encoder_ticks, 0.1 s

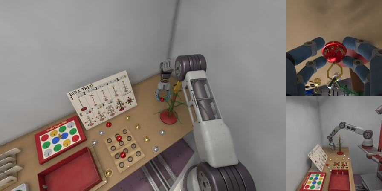R joints 39 67 69 5 65 101, 700 -368 75, -23 29 -93, -80 -61 1, 28, tips 19 -22 146, 18 22 146, -18 22 146, -18 -22 146. Torso joints 521. Base. Camera 360 223 939, 43 -46 -78, -73 -68 0
2494,2810,2830,2105,2793,3194,28,19,-22,146,18,22,146,-18,22,146,-18,-22,146,521,0,0,2048

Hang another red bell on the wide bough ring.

2494,2810,2830,2105,2793,3194,31,19,-24,146,18,24,146,-18,24,146,-18,-24,146,521,0,0,2048
